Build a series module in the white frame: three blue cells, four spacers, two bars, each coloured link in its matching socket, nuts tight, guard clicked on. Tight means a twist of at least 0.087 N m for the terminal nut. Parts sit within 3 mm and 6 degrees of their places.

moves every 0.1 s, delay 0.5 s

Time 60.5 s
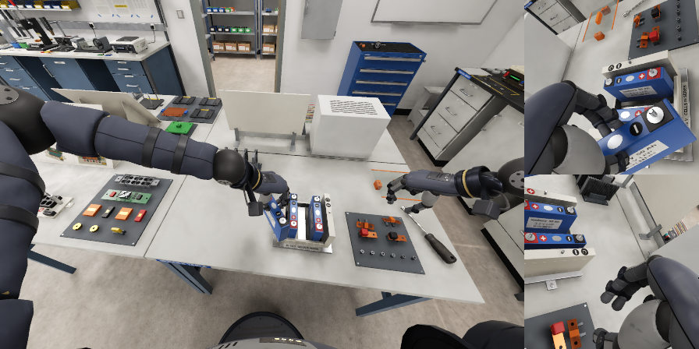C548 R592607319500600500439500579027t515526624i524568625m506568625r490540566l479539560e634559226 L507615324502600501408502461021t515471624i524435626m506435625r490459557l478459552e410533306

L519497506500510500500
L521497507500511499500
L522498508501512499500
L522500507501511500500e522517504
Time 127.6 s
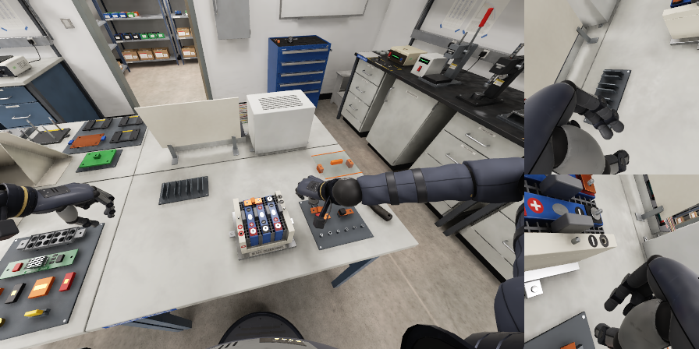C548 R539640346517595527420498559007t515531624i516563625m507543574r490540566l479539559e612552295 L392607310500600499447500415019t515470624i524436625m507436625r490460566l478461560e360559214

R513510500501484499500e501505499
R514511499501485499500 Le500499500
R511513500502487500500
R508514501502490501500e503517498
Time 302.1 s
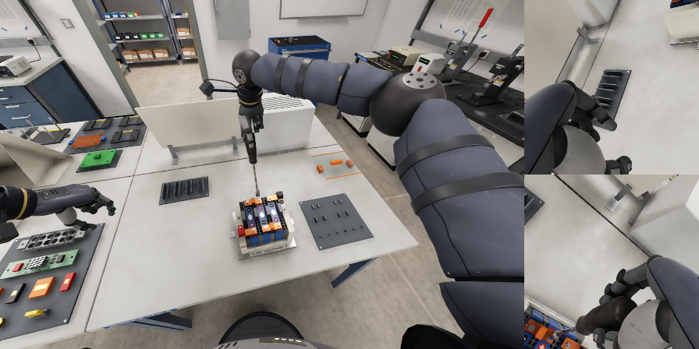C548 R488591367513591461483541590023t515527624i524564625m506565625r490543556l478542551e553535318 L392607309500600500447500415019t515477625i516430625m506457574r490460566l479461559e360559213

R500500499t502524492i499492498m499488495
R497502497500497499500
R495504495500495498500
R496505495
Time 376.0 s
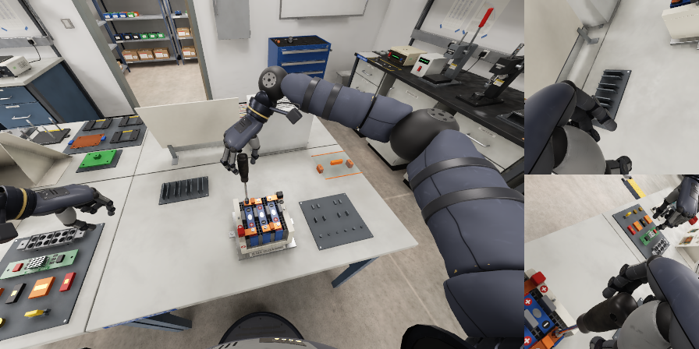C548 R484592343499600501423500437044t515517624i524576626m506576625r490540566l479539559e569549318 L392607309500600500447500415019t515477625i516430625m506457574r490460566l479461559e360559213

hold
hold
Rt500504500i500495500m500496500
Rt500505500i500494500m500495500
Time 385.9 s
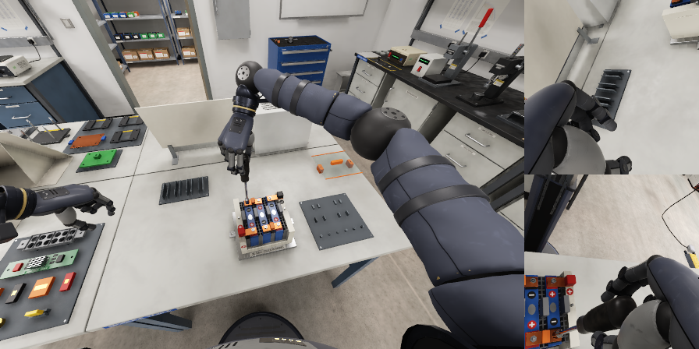C548 R484592343500600501462501407031t515523625i523569626m506570625r490541566l479539559e551550320 L392607309500600500447500415019t515477625i516430625m506457574r490460566l479461559e360559213

R500500500500514500500t502517496r500500497e515498500
R500500500500537500500t501517495i499491497m499491497r500500497l501501497
R502500500500552500500t501517495i498490497r500500497e555499495
R503500500500556500500t501519494m499490496r500500497l500500498
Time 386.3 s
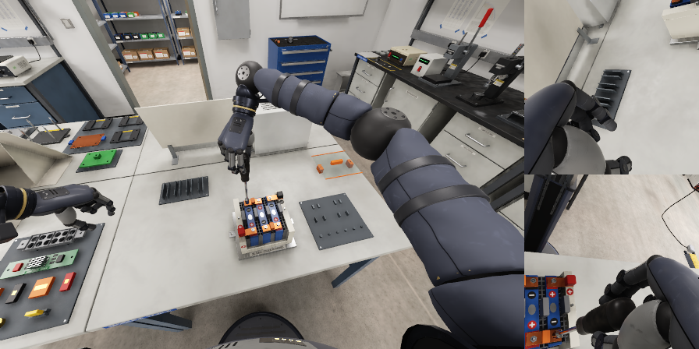C548 R484592343500600501462501407028t515522625i524564626m506567626r490541566l479539559e550550320 L392607309500600500447500415019t515477625i516430625m506457574r490460566l479461559e360559213

R502499500500553501500t502519495m500491497r500500497l500500498e548488489
R500499499500549501500i499490497l500500498e537475488
R499499499500546501500r500501497l500501498
R499499499500542501500e516467489
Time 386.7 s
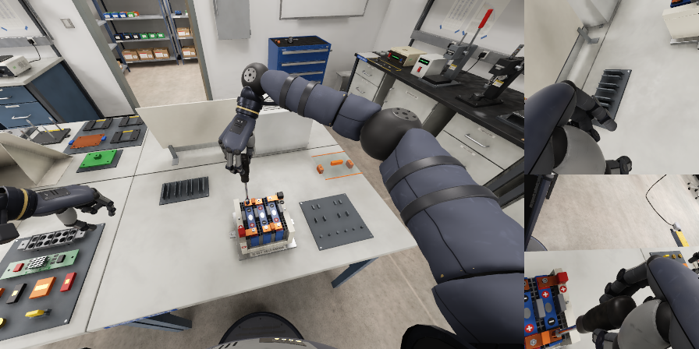C548 R484593343501600501440502420025t515526624i524565625m506567625r490541562l479539556e559550320 L392608309500600500447500415019t515477625i516430625m506457574r490460566l479461559e361559213

R500499499500538501500
R501499500501536500500r499501499l500501499
R500499499500535500500e493475496
R499500499500535500500e492495502
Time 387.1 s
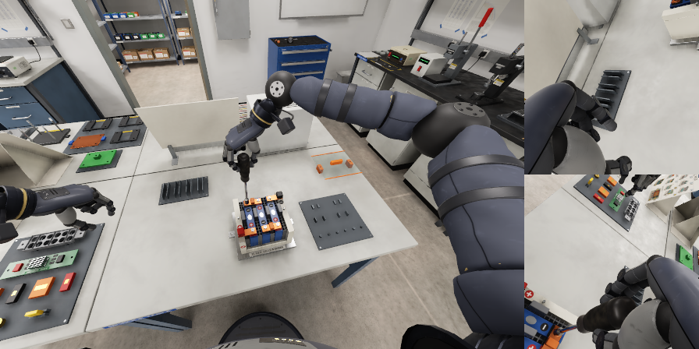C548 R484592343502600500401502487025t515525624i523565625m506566625r490540559l479540553e577543315 L392607309500600500447500415019t515477625i516430625m506457574r490460566l479461559e359559213

R499500500500537500500e491516508
R500500500500545500500e482519511
R501500500500552500500
R500499500500555500500
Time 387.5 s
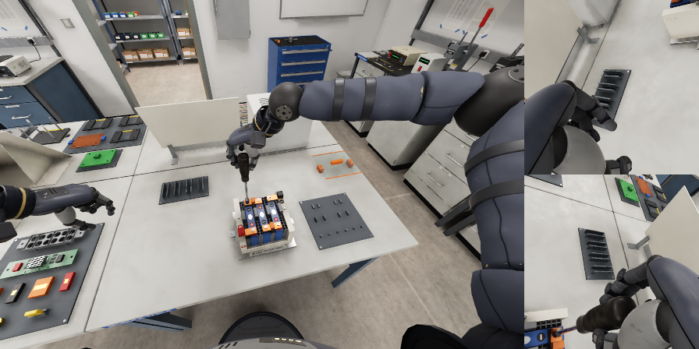C548 R484592343501600500411501545025t515525624i524565625m506566625r490541557l478541552e581529311 L392607309500600500447500415019t515477625i516430625m506457574r490460566l479461559e360559213

R499499500500556499500
R498500499500557499500e445491503
R499500499500556499500
R501499500500556498500e450495497
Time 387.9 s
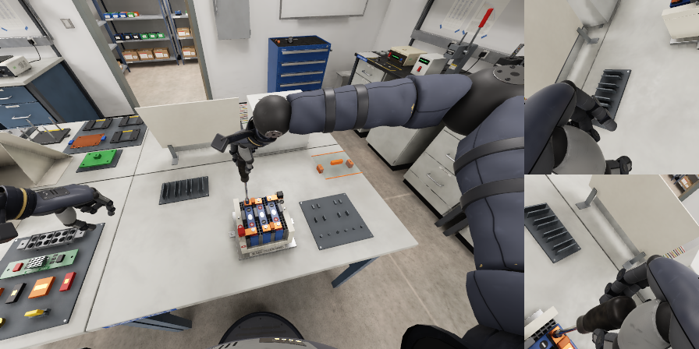C548 R484592343500600499451501587025t515525624i524565625m506566625r490542556l478541551e576532314 L392607309500600500447500415019t515477625i516430625m506457574r490460566l479461559e360559213

R501499500499556499500e456512499
R501500499499556499500e461518499
R501501499499555499500e465502493
R501500499500548499500e470490490
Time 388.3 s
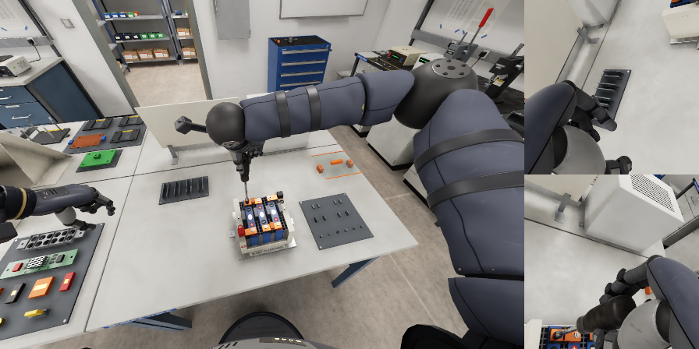C548 R484592343499600499532501595025t515526624i524565625m506566625r490542556l478541551e556529317 L392607309500600500447500415019t515477625i516430625m506457574r490460566l479461559e360559213

R500499499500541500500e477491491
R500499499500535500500e480490491
R501499500500520500500
R501499500500506500500e496496497
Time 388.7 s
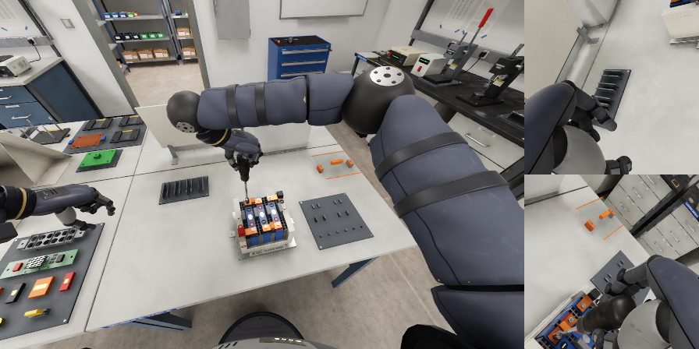C548 R484592343499600500592501538025t515526624i524565625m506566625r490542556l478541551e538533316 L392607309500600500447500415019t515477625i516430625m506457574r490460566l479461559e360559213

hold
hold
R501500500500499500500t500514497i499493498m500494498r500501499
R501500500500497500500t500504499i500498499m500498499r500501500e502502502
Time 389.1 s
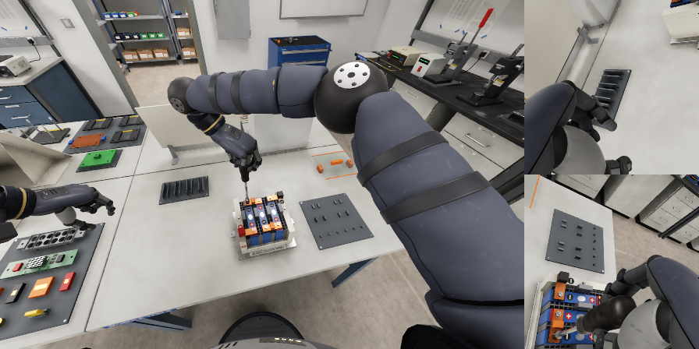C548 R484592343500600500597500474025t515526624i524565625m506566625r490542556l478541551e526529312 L392607309500600500447500415019t515477625i516430625m506457574r490460566l479461559e360559213

R501499500500497500500t500499500i500501500m500501500r500499500e504505503
R500500500500494500500t500498500i500502500m500502500r500499500e504505503
R501500499500475500500t500497500i500503500m500503500e513505506
R501500499500455500500t500496500i500505500m500505500r500500501e523506509
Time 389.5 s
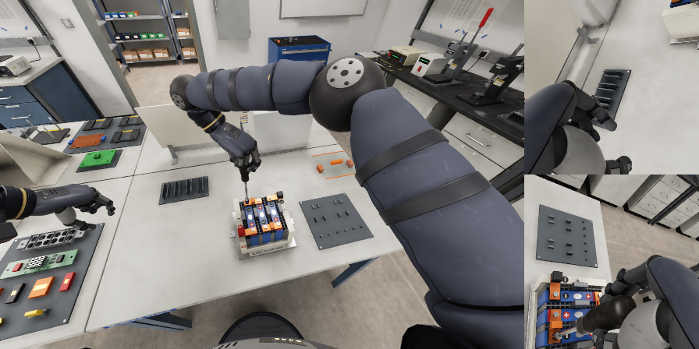C548 R484592343500600500595500469025t516526624i524565625m506566625r490542556l478541551e525528312 L392607309500600500447500415019t515477625i516430625m506457574r490460566l479461559e360559213

R500500500500447500500t500494500i500509500m500508500r500499504l500499501e529506509
R500499500500446500500l501498505
R500499500500446500500r500499507l500499504
R500499500500445500500l500499503e538484500
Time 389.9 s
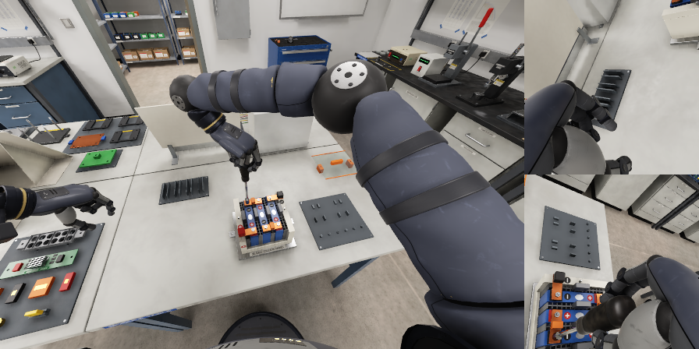C548 R484592343500600500597500475029t515523624i524566625m506568626r490542556l478542551e527530312 L392607309500600500447500415019t515477625i516430625m506457574r490460566l479461559e360559213

R500500499500445500500r500500504l500500502
R501500499500446500500r500500502
R501500500500446501500l501500502
R501501500499446501500r500500501
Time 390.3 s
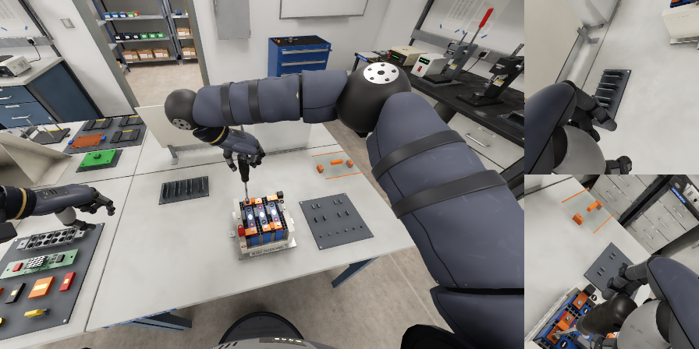C548 R484592343500600500588500547042t515518624i524575625m506576625r490541559l478540553e539530316 L392607309500600500447500415019t515477625i516430625m506457574r490460566l479461559e360559213

R502501500499448500500l500500502
R501500500500450500500l500500502e540512493
R500500500500454501500
R500500501499458501500
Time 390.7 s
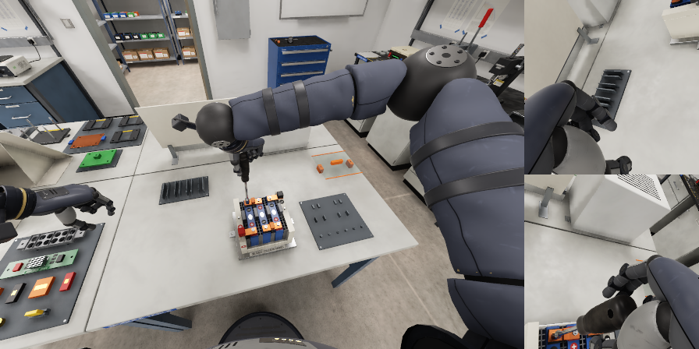C548 R484592343501600500524500597044t515517624i524576625m506577625r490540565l478540557e557526316 L392607309500600500447500415019t515477625i516430625m506457574r490460566l479461559e360559213

R500501502499461501500
R500500502499462501500
R501501501499463501500e499516503
R501501501499462500500
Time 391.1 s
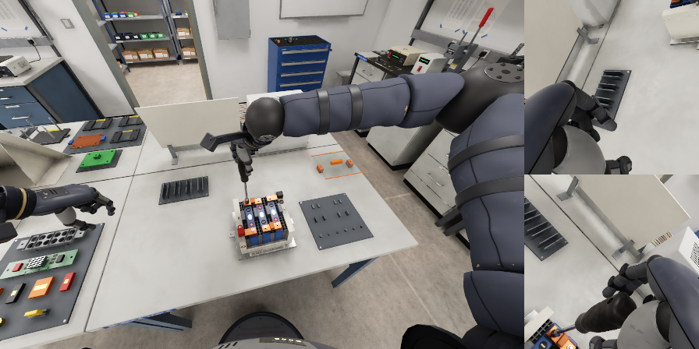C548 R484592343501600500447501585044t515517624i524576625m506577625r490540566l478539559e576531314 L392607309500600500447500415019t515477625i516430625m506457574r490460566l479461559e360559213

R500500500500458500500
R499500500500455500500
R499500501500452500500e465515511 Le500500501
R499500500500448500500
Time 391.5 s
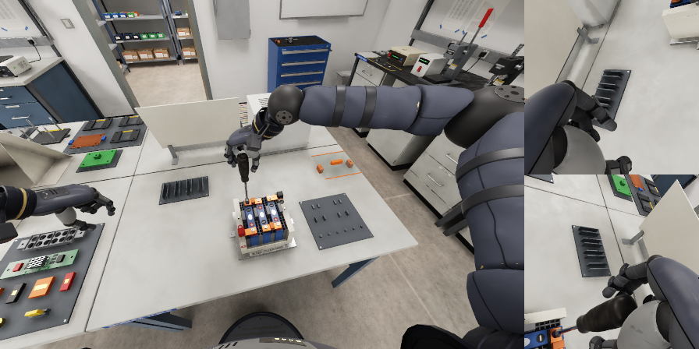C548 R484592343501600500408501538044t515517624i524576625m506577625r490540566l478539559e583539313 L392607309500600500447500415019t515477625i516430625m506457574r490460566l479461559e360559213

R499501500500445500500
R500501500500445500500e442498505
R500500499500461499500
R500499499500484499500
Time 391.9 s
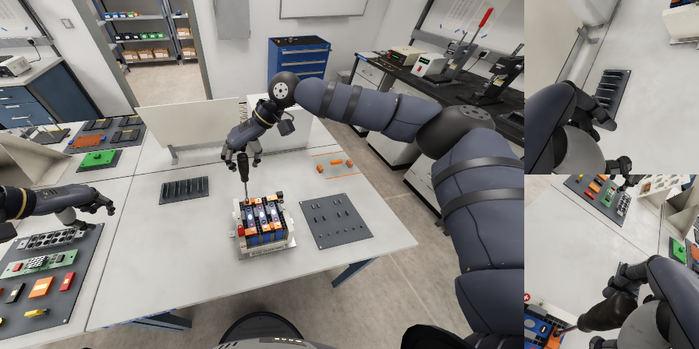C548 R484591343501600500403501477045t515517624i524576625m506577625r490540566l478539559e577548316 L392607309500600500447500415019t515477625i516430625m506457574r490460566l479461559e360559213

hold
R503500500501500499500
R502500501
Rt500502500i500498500m500498500
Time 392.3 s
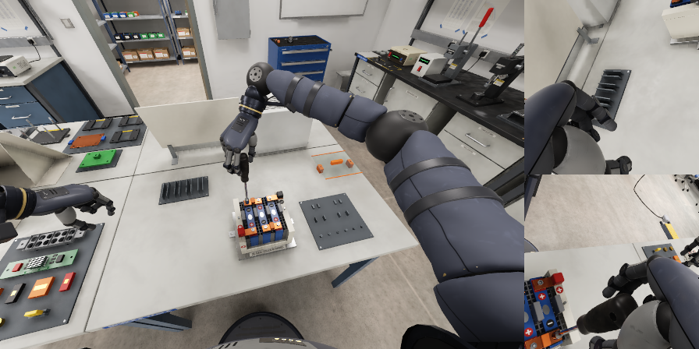C548 R484592343499600499450499414045t515517624i524576625m506577625r490540566l478539559e555550320 L392607309500600500447500415019t515477625i516430625m506457574r490460566l479461559e360559213

Rt500505500i500495500m500495500
Rt500505500m500495500
Rt500505500i500495500m500495500
Rt500504500i500495500m500495500
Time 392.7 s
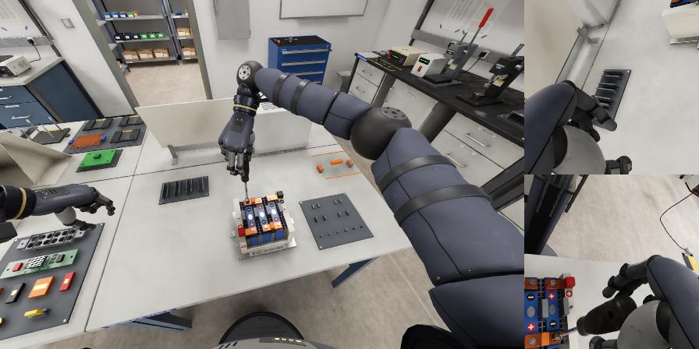C548 R484591343500600499462499407045t515517624i524576625m506577625r490540566l478539559e550549320 L392607309500600500447500415019t515477625i516430625m506457574r490460566l479461559e360559213

Rt500504500i500495500m500495500
Rt500504500i500495500m500495500
Rt499500500i499500500m500494500
Rt500506499i499498500m500498499
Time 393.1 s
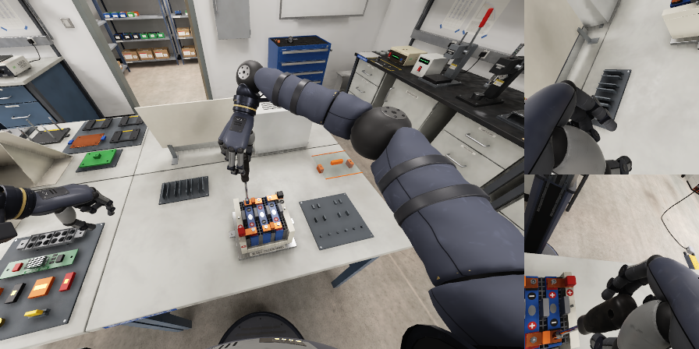C548 R484591343500600500462500407037t515521624i524572625m506572625r490540566l478539559e551549320 L392607309500600500447500415019t515477625i516430625m506457574r490460566l479461559e360559213

Rt501514496i499495498m500496497r500500497l501500498
Rt501516496i499494498m500496497
R500500500500517500500i499493498m500493498r500500497l501500497
R500500500501540500500i499492498m500492498r500500497
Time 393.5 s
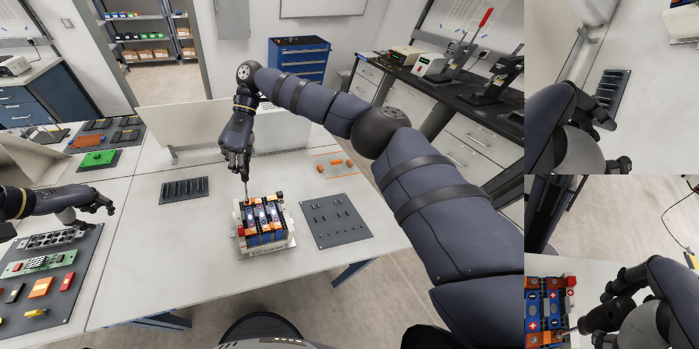C548 R484591343500600500462500407029t515524625i524567626m506567626r490540566l478539559e550549320 L392607309500600500447500415019t515477625i516430625m506457574r490460566l479461559e360559213

R502500500501552501500t501514496i499491498l501500498e555499496
R503500499500555501500t502517496i499490498m500491497r500500497l500500498
R502500499500553501500t502519495m500490497l500500498e547488489
R499499500500550501500r500501497l500500498e537477488
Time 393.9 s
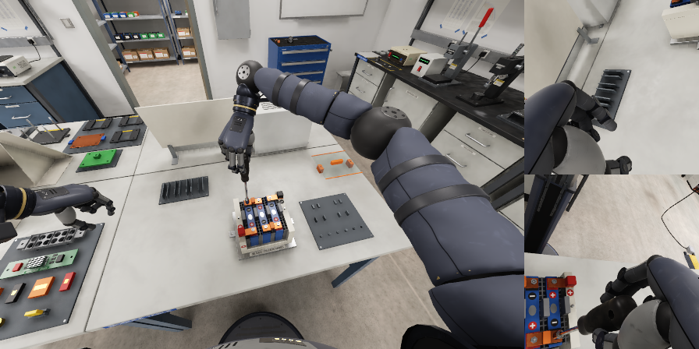C548 R484592343500600500462500407026t516526624i524567625m506567625r490540564l479539558e550549320 L392607309500600500447500415019t515477625i516430625m506457574r490460566l479461559e360559213

R498500500501546501500r500501497l500501498e527470488
R499500499501541501500l500501498
R500500499500537501500e507467491
R500500500500536501500r500501499l500501499
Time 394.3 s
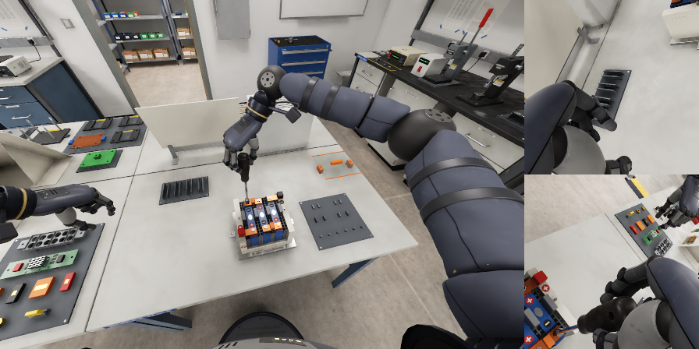C548 R484592343501600501412501453026t515525624i524566625m506566625r490540561l479540555e570549318 L392607309500600500447500415019t515477625i516430625m506457574r490460566l479461559e360559213

R500500500500536500500e493478497
R500500499500536500500e492500503
R499500500500537500500t503519495m499491496r499501499l500501499e488509507
R499500501500543500500
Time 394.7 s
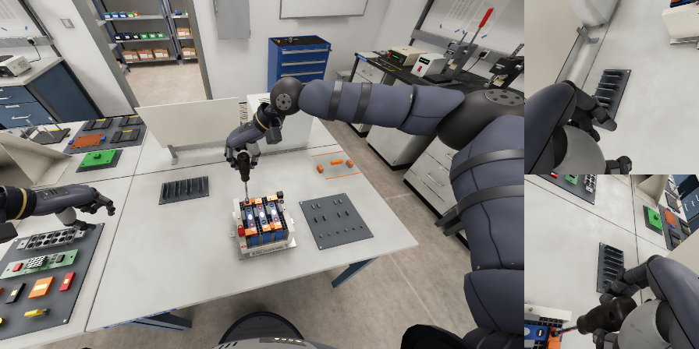C548 R484592343501600501402501521026t515525624i524566625m506566626r490541558l478540552e583538313 L392607309500600500447500415019t515477625i516430625m506457574r490460566l479461559e360559213

R499500500500549500500
R499500500501552500500e455489507
R499500500501554499500
R499500500500556499500e447497504
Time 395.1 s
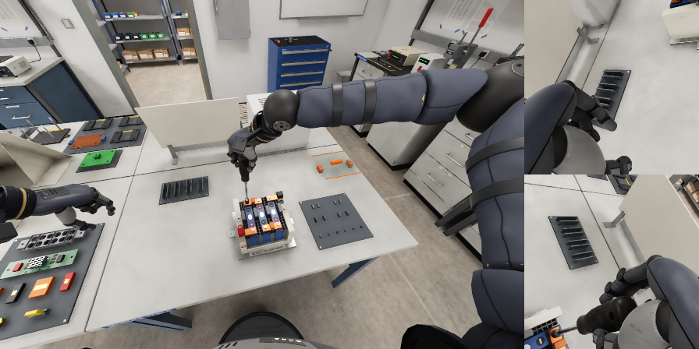C548 R484592343501600500427500568026t515525624i524566625m506566626r490541557l478541552e580530312 L392607309500600500447500415019t515477625i516430625m506457574r490460566l479461559e360559213

R500500500500556500500
R501500500500556500500e451503499
R500500500499556500500e456515500
R500500499499556499500e460519499
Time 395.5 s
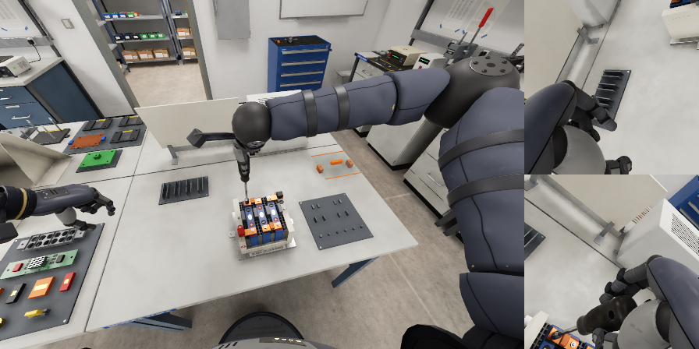C548 R484592343500600500489499599025t516526624i524566625m506566625r490542556l478542551e567528315 L392607309500600500447500415019t515477625i516430625m506457574r490460566l479461559e360559213

R501501499499555499500e464503493
R500500499500548500500e470490490
R500500500501541500500e476492491
R501500500500536500500e479491491
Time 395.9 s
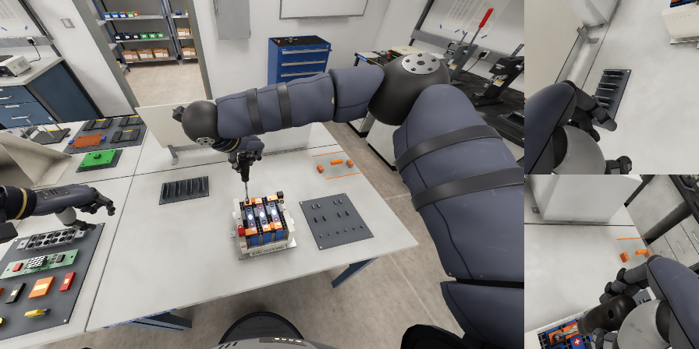C548 R484592343500600501567499575025t516526624i524566626m506566625r490542556l478542551e546528316 L392607309500600500447500415019t515477625i516430625m506457574r490460566l479461559e360559213

R501500500500522500500
R500500500500508500500e494497497
R501500500
hold
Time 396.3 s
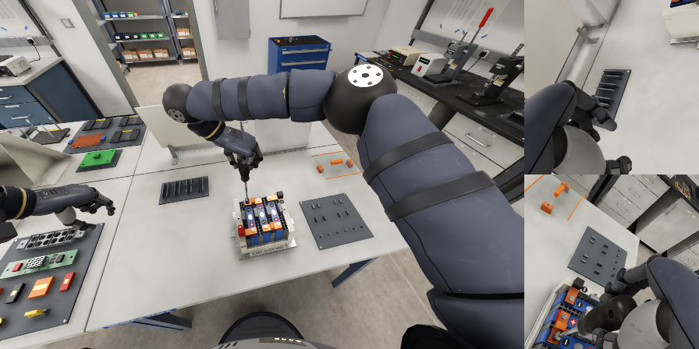C548 R484592343500600500600500504025t516526624i524566626m506566625r490542556l478542551e531531314 L392607309500600500447500415019t515477625i516430625m506457574r490460566l479461559e360559213

hold
R500500500t501519495i498490497r500501500
R500500500500499500500t501511498i499494499m500495499
R500500500500498500500t500501500i500499500m500499500r500499500
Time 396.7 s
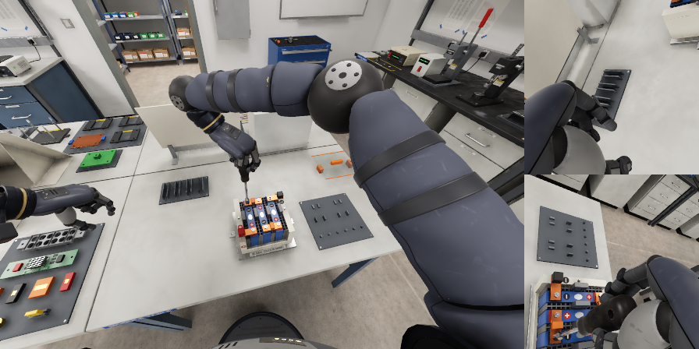C548 R484592343501600501595499469025t516526624i524566626m506566625r490542556l478542551e525528311 L392607309500600500447500415019t515477625i516430625m506457574r490460566l479461559e360559213

R500500500500497500500t500499500i500501500m500501500r500499500e503504502
R501500500500497500500t500498500i500503500m500503500e504505503
R501501500500488500500t500497500i500504500m500504500e508504504
R501501500500467500500t500493500i500508500m500508500r500500502l500499501e518506508
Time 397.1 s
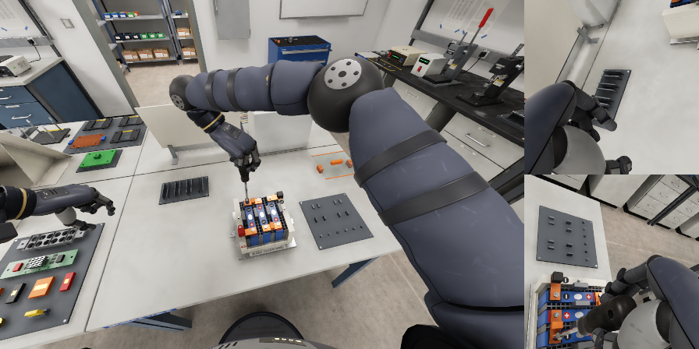C548 R484592343501600500595499469025t516526624i524566626m506566625r490543556l478542551e525528311 L392607309500600500447500415019t515477625i516430625m506457574r490460566l479461559e360559213

R501500499499451500500t499494500i500507500m500508500l500499503e527510511
R501499499500446500500r500499506l500499504e531504509
R500499500501445500500t499499500m501502500r500499504l501498506
R500499500500445500500i499500500e534480500
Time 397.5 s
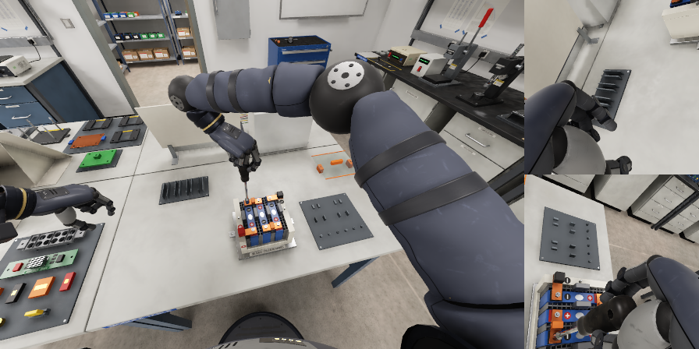C548 R484592343501600501597500475030t516523625i524569626m506568626r490542556l478542551e526529312 L392607309500600500447500415019t515477625i516430625m506457574r490460566l479461559e360559213

R500499500500446500500r500500502l501500502
R501500500500446500500r500500502l500500502
R501500499499446500500r500500502
R501500500499446500500r500500502
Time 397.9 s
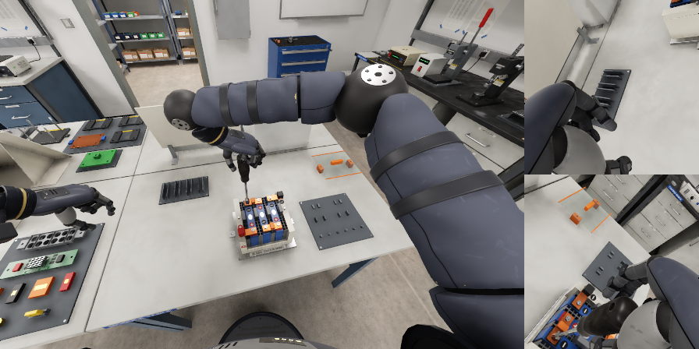C548 R484592343500600500589500545044t515517625i524576626m506577626r490541560l478541554e536532316 L392607309500600500447500415019t515477625i516430625m506457574r490460566l479461559e360559213

R501501500500446500500r500500502l501500501
R501501500500448500500r500500502e544511493
R500500500499451500500
R500499501499456501500
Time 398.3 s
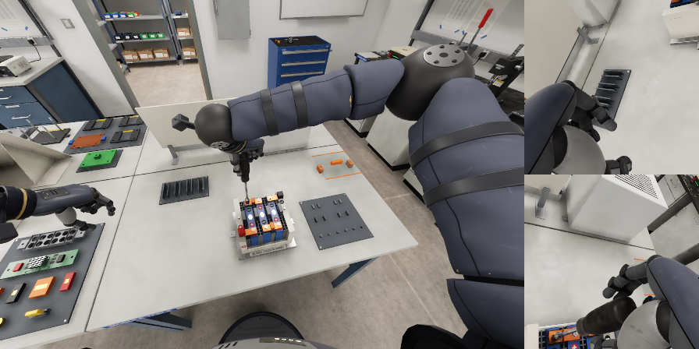C548 R484592343501600500526499597044t515517625i523576626m507577626r490541563l478540558e554526316 L392607309500600500447500415019t515477625i516430625m506457574r490460566l479461559e360559213

R500500502499460501500
R500500501499462501500
R500500501499462501500e504517502
R501501501499462500500
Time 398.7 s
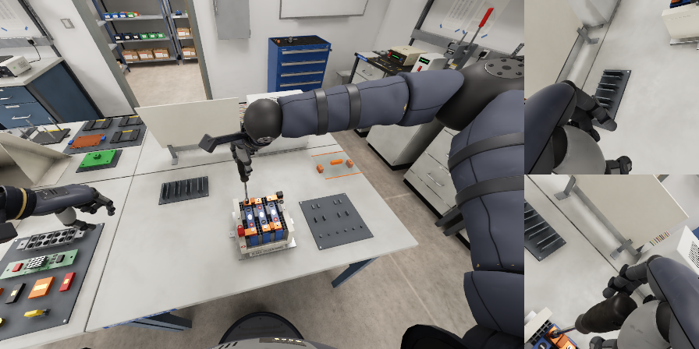C548 R484592343502600501448500586044t515517625i523576626m507577626r490540565l479540560e574529314 L392607309500600500447500415019t515477625i516430625m506457574r490460566l479461559e360559213

R500501501500461500500e489520507
R500501500500457500500
R500500500500454500500
R499500500500450499500
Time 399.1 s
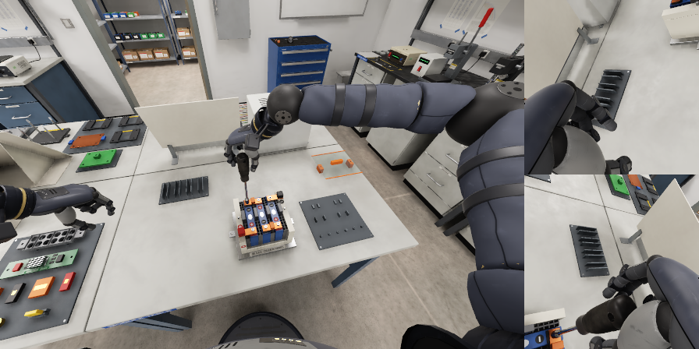C548 R484591343501600501408500540044t515517625i523576626m507577626r490541566l479540560e583536313 L392607309500600500447500415019t515477625i516430625m506457574r490460566l479461559e360559213

R499500501500446499500e449508510
R499500500499445499500 Le500498501
R500500500500450499500
R500500499500470499500
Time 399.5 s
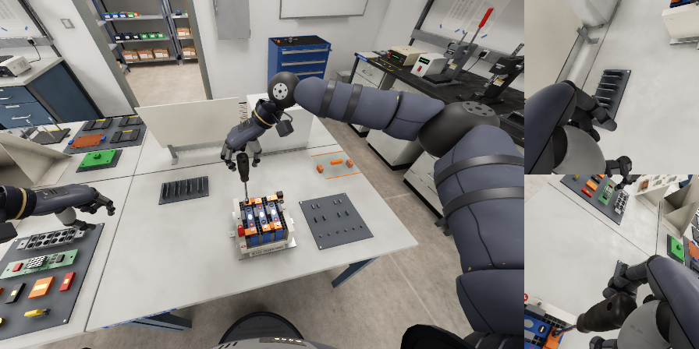C548 R484592343501600501402501479044t515517625i523576626m507577626r490541566l479540560e578545315 L392607309500600500447500415019t515477625i516430625m506457574r490460566l479461559e360559213

hold
R502500500501499499500
R503500501
Rt500506500i500494500m500494500
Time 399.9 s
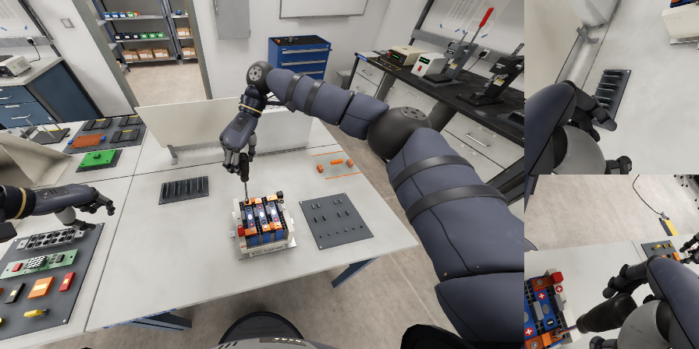C548 R484592343500600500447500415044t515517625i523576626m507577626r490541566l479540560e558550319 L392607309500600500447500415019t515477625i516430625m506457574r490460566l479461559e360559213

hold
Rt500505500i500493500m500494500
Rt500505500i500493500m500494500
Rt500505500i500493500m500494500
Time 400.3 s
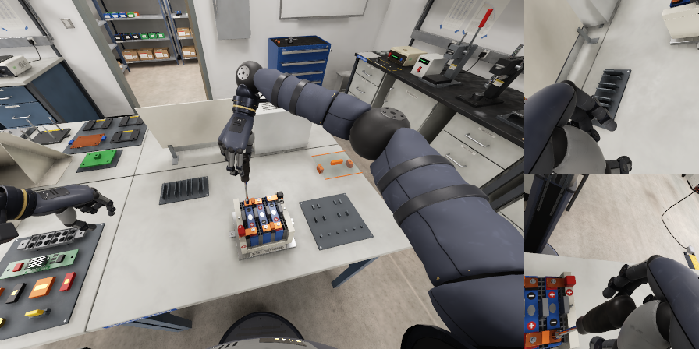C548 R484592343500600500462500407044t515517625i523576626m507577626r490541566l479540560e550550320 L392607309500600500447500415019t515477625i516430625m506457574r490460566l479461559e360559213

Rt500502500i500493500m500497500
Rt500505499i500497499m500497499
Rt501513497i499495498m500495498r500500498l500500498
Rt502521494i499492497m499492496r500500497
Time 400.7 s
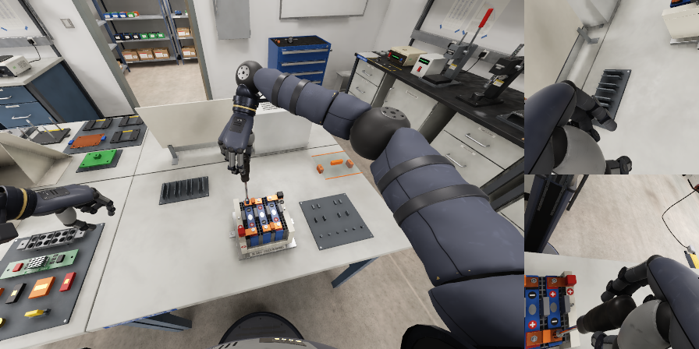C548 R484592343501600500462501407032t515523625i523569626m507570626r490541566l479540560e550549320 L392607309500600500447500415019t515477625i516430625m506457574r490460566l479461559e360559213

Rt502521494i499491497m499491496l501500497
R500500499500505500500t502521494i499489497m499490496r500500497
R501500500500525500500r500500497l501500498
R501500500501546500500l500500498e549500498
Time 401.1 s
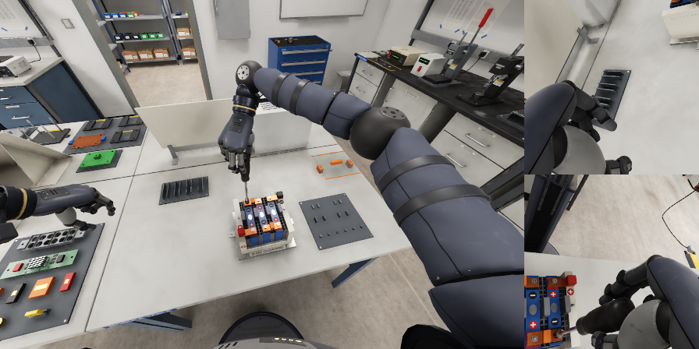C548 R484592343501600500462501407028t515523625i524565626m507567626r490541566l479540560e550549320 L392607309500600500447500415019t515477625i516430625m506457574r490460566l479461559e360559213

R502499500501554501500r500500497l500500498
R503499500500555502500e554492490
R501500499500552502500i497489497r500501497l500501498
R499499499501548501500e531470488
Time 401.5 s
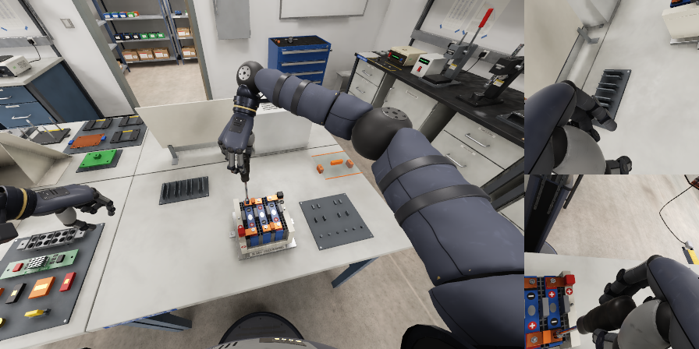C548 R484592343501600501455501411025t515526624i525565626m506567625r490540562l479540556e551550320 L392607309500600500447500415019t515477625i516430625m506457574r490460566l479461559e360559213

R499499499501544501500
R499500500500539501500r500501498l500501498
R500499500500536501500
R501499500500536500500
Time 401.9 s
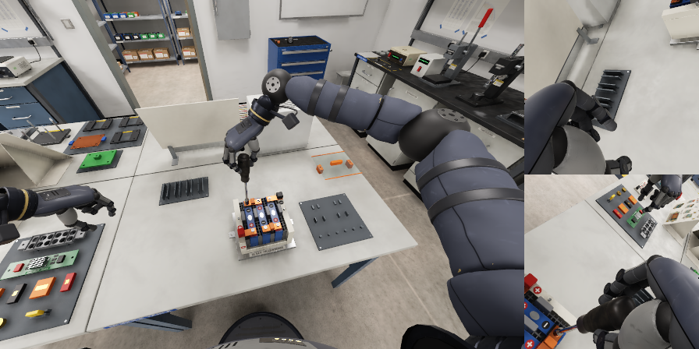C548 R484593344501600500405501470025t514526624i525564626m505567625r490540559l479540554e572549317 L392608309500600500447500415019t515477625i516430625m506457574r490460566l479461559e359559213

R501500499500536500500m501490497r499502499e492482498
R500500500500536500500e491502504
R499500500501539500500
R499500501501545500500
